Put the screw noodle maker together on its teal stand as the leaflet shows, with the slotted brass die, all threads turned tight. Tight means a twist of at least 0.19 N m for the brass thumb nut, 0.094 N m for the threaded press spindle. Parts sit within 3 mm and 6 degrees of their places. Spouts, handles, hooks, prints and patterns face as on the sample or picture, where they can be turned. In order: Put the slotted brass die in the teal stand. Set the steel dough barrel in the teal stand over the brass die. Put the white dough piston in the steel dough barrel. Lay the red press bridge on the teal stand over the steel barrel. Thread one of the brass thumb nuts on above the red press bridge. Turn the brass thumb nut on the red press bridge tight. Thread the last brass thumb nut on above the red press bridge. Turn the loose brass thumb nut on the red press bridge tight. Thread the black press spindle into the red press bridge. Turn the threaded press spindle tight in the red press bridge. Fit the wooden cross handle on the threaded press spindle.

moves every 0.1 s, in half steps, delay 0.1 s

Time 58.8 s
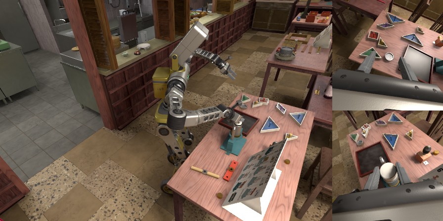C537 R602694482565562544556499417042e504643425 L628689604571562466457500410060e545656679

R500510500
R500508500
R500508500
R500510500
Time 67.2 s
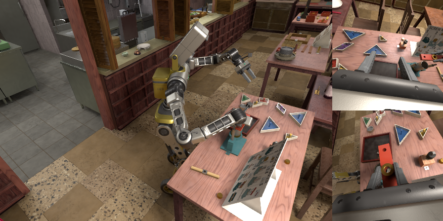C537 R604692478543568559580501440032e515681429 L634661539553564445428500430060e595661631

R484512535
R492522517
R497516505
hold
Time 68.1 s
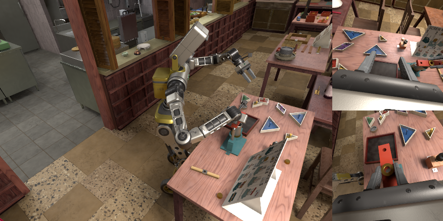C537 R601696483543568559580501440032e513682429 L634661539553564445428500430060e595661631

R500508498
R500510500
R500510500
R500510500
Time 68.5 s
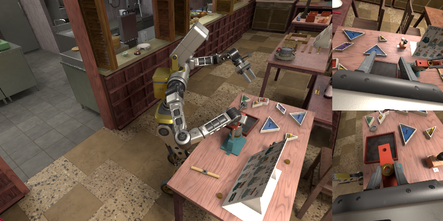C537 R601698483543568559580501440032e512682430 L634661539553564445428500430060e595661631

R500508500
R500508500
R500510500
R500510500
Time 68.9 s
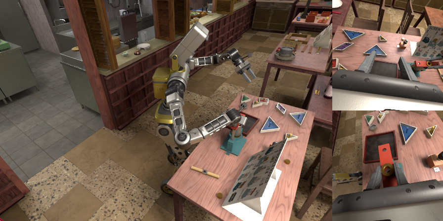C537 R602700483543568559580501440032e512683430 L634661539553564445428500430060e595661631

R500510500
R500510500
R500510500
R500508500
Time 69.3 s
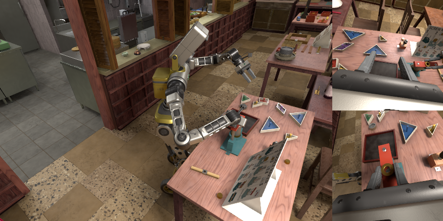C537 R602702483543568559580501440032e511683430 L634661539553564445428500430060e595661631

hold
R498502500
R498502500500500500500
hold
R500504500500500500510
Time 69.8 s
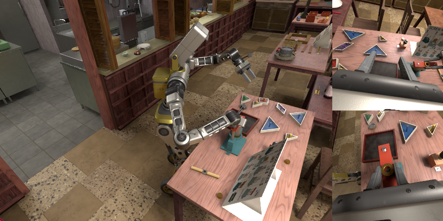C537 R602703483543568559580501440032e511683430 L634661539553564445428500430060e595661631

hold
hold
R500500500
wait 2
R495482493
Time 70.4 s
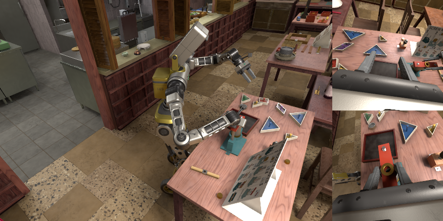C537 R602703483543568559580501440042e511683430 L634661539553564445428500430060e595661631

R489464483500498502508
R477456462497494503500
R468460442493490505500
R459476424489484506500
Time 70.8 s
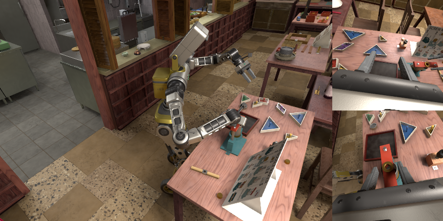C537 R598696477540570559582501443050e508677427 L634661539553564445428500430060e595661631

R455496415486476509500
R456514411481472510500
R457526413479472510500
R457534417479472510500
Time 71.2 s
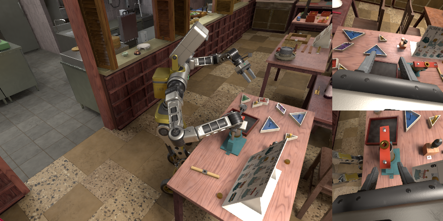C537 R589696458526579556591501458050e505671426 L634661539553564445428500430060e595661631

R460538422480472508500
R463540425478472506500
R465540427478472506500
R465540427476472505500
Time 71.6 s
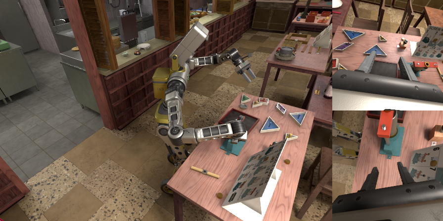C537 R580704441510588547598500478050e504670425 L634661539553564445428500430060e595661631

R466540429477472503500
R466540429477472501500
R467542427477474501500
R467542425478474499500
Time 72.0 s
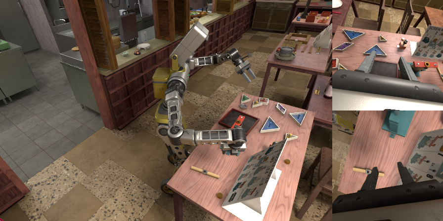C537 R572712425500594533600500499050e503668425 L634661539553564445428500430060e595661631

R467544425478472499500
R467544423478472497500
R468546421478472495500
R466550419478472495500
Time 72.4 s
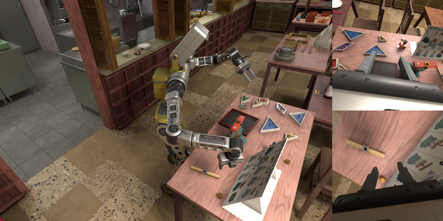C537 R565722408496598517598500519050e499665425 L634661539553564445428500430060e595661631

R468554421479474493500
R472554432483478494500
R477552446487484495500
R487546465493490496500
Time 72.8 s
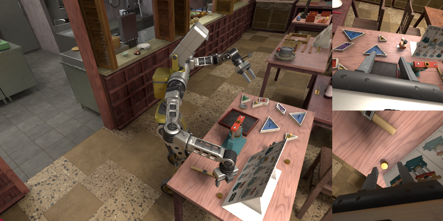C537 R558734393499600503593500537050e497664425 L634661539553564445428500430060e595661631

R494540482496496499500
R497524493
hold
hold
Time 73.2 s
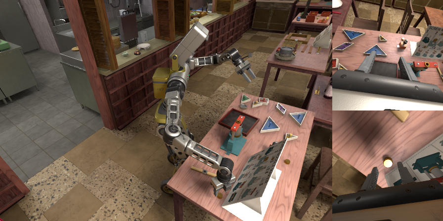C537 R557741389500600500592500540050e498667425 L634661539553564445428500430060e595661631

hold
R502518502
R502538502
R502544502
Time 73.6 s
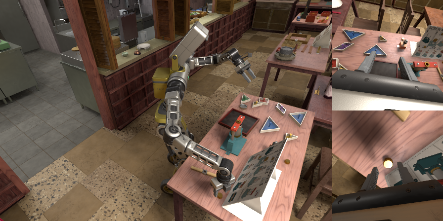C537 R557745389499600500592500539050e499669426 L634661539553564445428500430060e595661631

R500534500
R500520500
hold
hold
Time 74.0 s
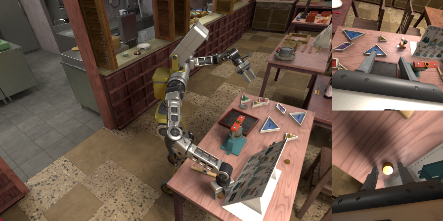C537 R557750389500600500592500539050e500673426 L634661539553564445428500430060e595661631

R500498500500500500460
R500500500500500500460
R500500500500500500462
hold
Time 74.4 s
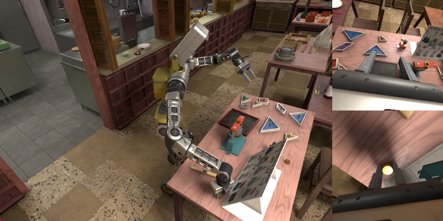C537 R557750389499600500592500539027e500673426 L634661539553564445428500430060e595661631

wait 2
R500478500
R501456504500498500500
R509440524500492500500
R520434549500486500500
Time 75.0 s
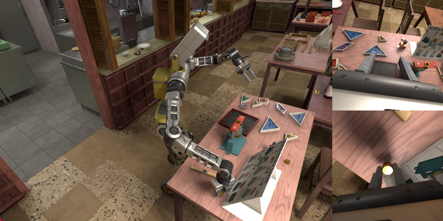C537 R558742391500600500591500542027e498667425 L634661539553564445428500430060e595661631

R530436570500478502500
R534442581502472500500
R537446584502468500500
R537446584502466500500
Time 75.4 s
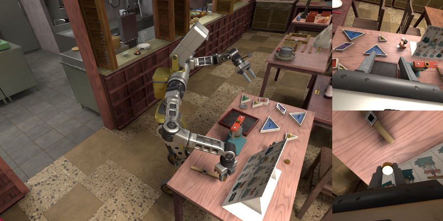C537 R565728408499600500581501559027e496661425 L634661539553564445428500430060e595661631

R537448586502464500500
R537446584500464500500
R537448584500464500500
R536448581502464500500
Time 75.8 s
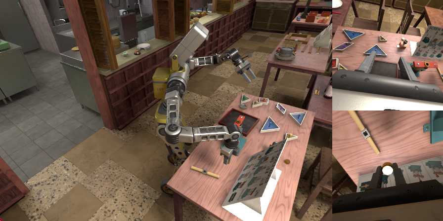C537 R573717427499600499562501579027e502668425 L634661539553564445428500430060e595661631

R536448581502462500500
R537448584500462500500e561518509
R537448586500464500500e568496508
R537446586502466500500e570486509
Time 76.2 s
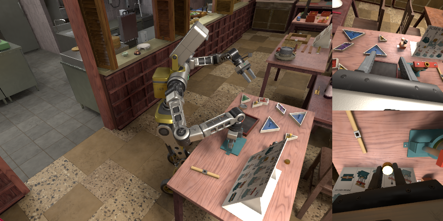C537 R581705445499600499537501593027e515672427 L634661539554564445428500430060e595661631

R537448586502468500500e573480512
R537452584500472498500e569472513
R533462575500478498500e564468516
R527474563502482500500e552472515
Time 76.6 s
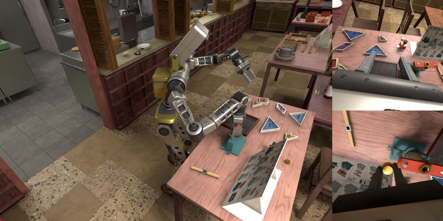C537 R589695463499600499517501599027e530666430 L634661539553564445428500430060e595661631

R519496545502490500500e534478511
R513512527500496498500e515486505
R506510511e504492501
hold
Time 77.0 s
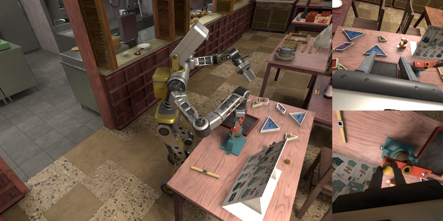C537 R592696470499600499512501599027e535663432 L634661539553564445428500430060e595661631

hold
R500500500
R500502500
R500504500
R500506500
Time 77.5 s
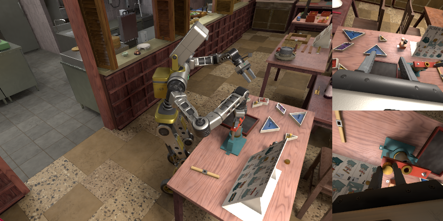C537 R592696470500600500512500599027e535663431 L634661539553564445428500430060e595661631

R500508500e495494497
R500510500e497486497
R500510500
R500510498
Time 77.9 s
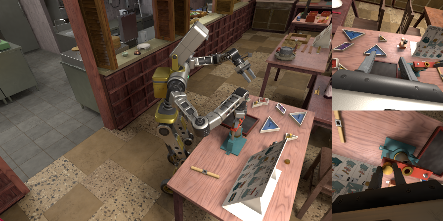C537 R592698470500600499512501599027e534662431 L634661539553564445428500430060e595661631

hold
R500500500
hold
hold
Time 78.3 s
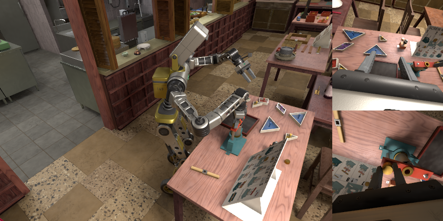C537 R592698470500600499512501599027e534662431 L634661539553564445428500430060e595661631

hold
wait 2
R498500500500504500500
R498500500500524500500
R498500500500550502500
